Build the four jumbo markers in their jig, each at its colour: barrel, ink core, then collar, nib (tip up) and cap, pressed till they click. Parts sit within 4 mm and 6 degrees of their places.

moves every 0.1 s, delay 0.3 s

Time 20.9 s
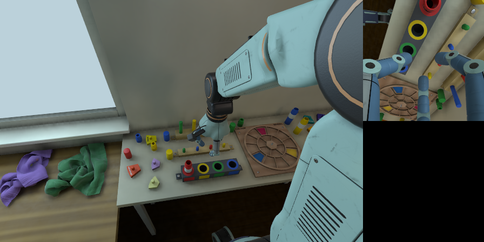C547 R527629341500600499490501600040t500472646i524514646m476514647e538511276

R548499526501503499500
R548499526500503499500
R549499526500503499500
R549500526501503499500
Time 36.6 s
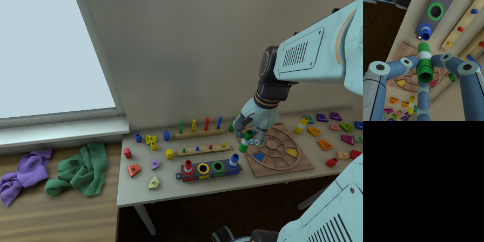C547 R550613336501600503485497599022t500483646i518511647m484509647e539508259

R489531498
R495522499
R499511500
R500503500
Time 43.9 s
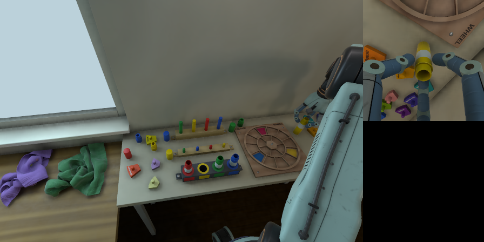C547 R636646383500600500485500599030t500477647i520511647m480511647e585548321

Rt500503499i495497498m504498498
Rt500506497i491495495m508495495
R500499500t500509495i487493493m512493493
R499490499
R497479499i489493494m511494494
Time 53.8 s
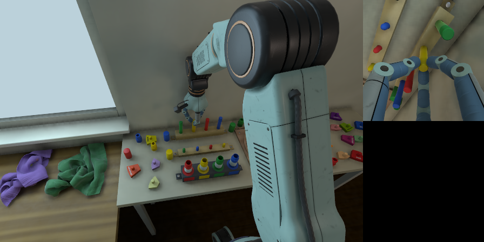C547 R513639378500600500485500599012t500486647i512507648m488507647e530527308

R500480499m511494494
R501469493
R502462485
R504464472
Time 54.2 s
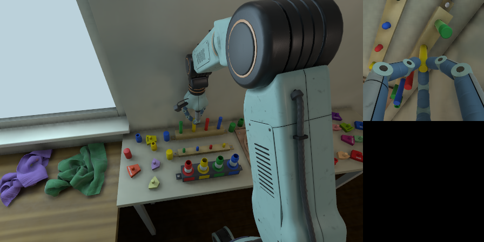C547 R513636378500600500485500599010t500487646i511506647m489506646e530527307

R506472461500500499500
R507478455
R507481453
R507484452499500499500
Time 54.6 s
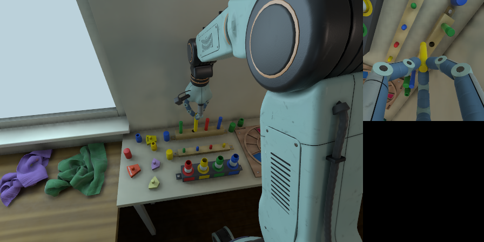C547 R515621369500600501485499599010t500487646i511506647m489507646e532519296

R507487452
R507491453
R506495459
R504501470500500499500
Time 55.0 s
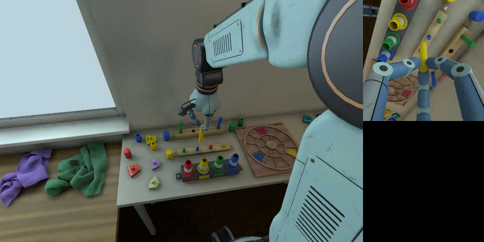C547 R518613348501600501485499599010t500487646i511506647m489507646e537511276

R503505483
R501505493499500500500
hold
hold
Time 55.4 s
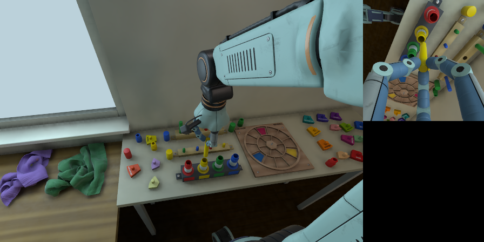C547 R520612333502600502485499599010t500487646i511506647m489507646e542508260

hold
R501502501499500502500
R502504502498500504500
R501507502
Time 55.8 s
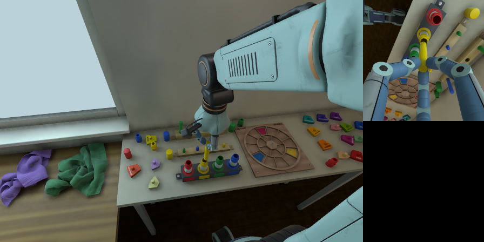C547 R520613332502600501486499599010t500487646i511506647m489507646e542508259

R500509500
R500514499
R500519500
R500525500
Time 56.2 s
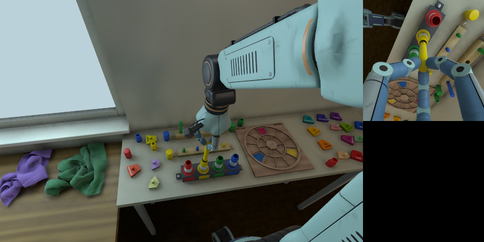C547 R521615332498600499486501599010t500487646i511506647m489507646e542508260

R500530500
R500531500
R500529500
R500522500
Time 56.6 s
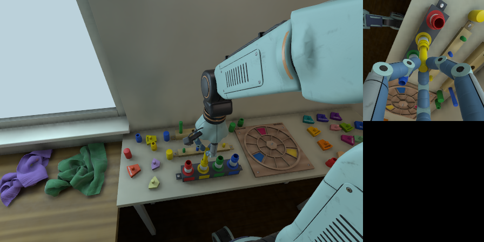C547 R521625332498600499486501599010t500487646i511506647m489507646e540509265

R500515499
hold
R500502500
hold
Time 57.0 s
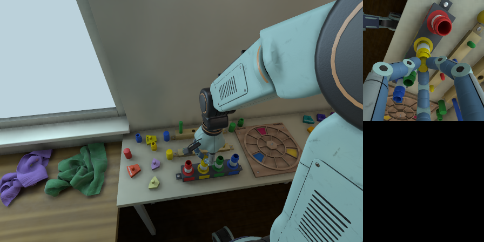C547 R521636332498600499486501599010t500487646i511506647m489507646e537510274

R500500500
Rt500506498i492495496m508495496
Rt500502499i497498499m503498499
R500499500t500499500i501501500m499501500
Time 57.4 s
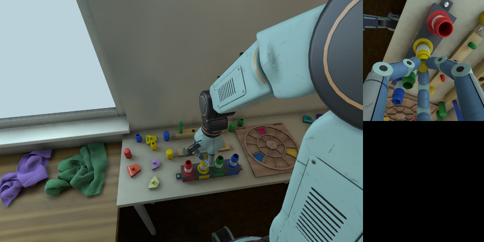C547 R521637332498600499486501599010t500487646i511506647m489507646e537511276

R500498500t500497500i503502500m497502500
R500496501t500495500i504502500m496503500
R501490505t500492500i508504500m493504500
R502483511t500494500i506504500
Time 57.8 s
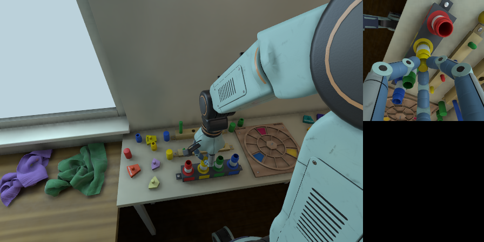C547 R521637332498600499486501599013t500485647i512507647m487507647e537511275

R504481526t500497500
R506482541i502501500m499501500
R507488549500500499500
R507492553
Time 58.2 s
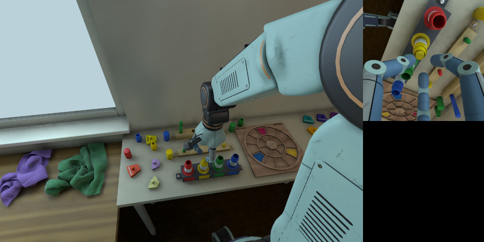C547 R521631336498600499486501599028t500478647i519511647m481511647e538510274

R507496554
R507500553501500499500
R507505549
R506509544
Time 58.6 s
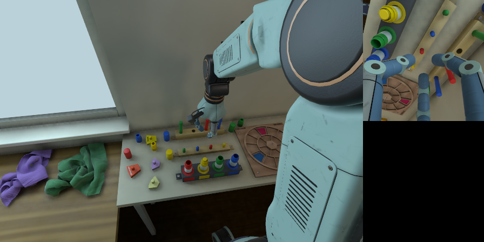C547 R524626357499600499485501599029t500477647i520511647m481512647e536514285

R505513529
R503514516
R501508506
hold
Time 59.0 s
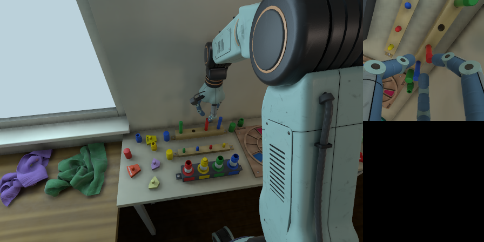C547 R527629378500600499486501599029t500477647i520511647m481512647e535522302

hold
hold
hold
R499504500
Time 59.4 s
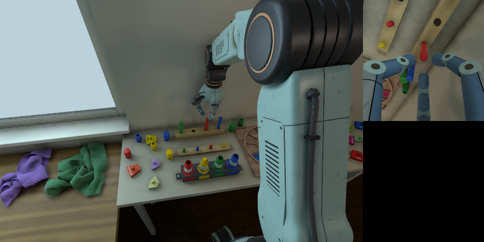C547 R528632380500600499485501599029t500477647i520511647m481512647e535525306

R499508500
R500510500
R500512500
R500511500
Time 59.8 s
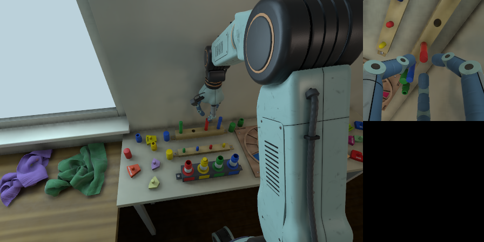C547 R528633380500600499486500599029t500477647i520511647m481512647e535525307

R500509500t500505500i495497500m504497500
R500506500
Rt500505500i495497500m505497500
R500501500t500505500i495497500m505497500
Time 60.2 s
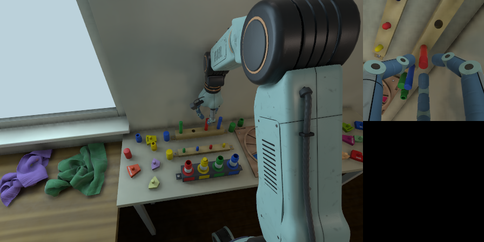C547 R528638380500600500486500599029t500478647i520511647m481511647e535526309

Rt500505500i495497500m505497500
Rt500505500i495497500m505497500
Rt500503500i494497500m503498500
Rt500503498i495497497m505497497
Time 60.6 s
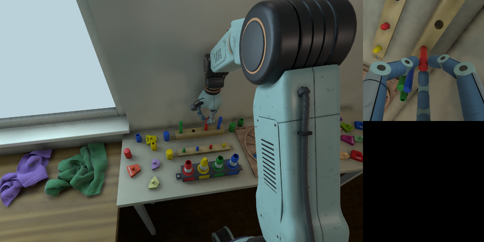C547 R528639380500600500485500599015t500485647i514508647m486508647e535527309

Rt500506496i491495494m509495494
R500499500t500509495i488493492m512493492
R500491500i489494493
R500481499m511494494
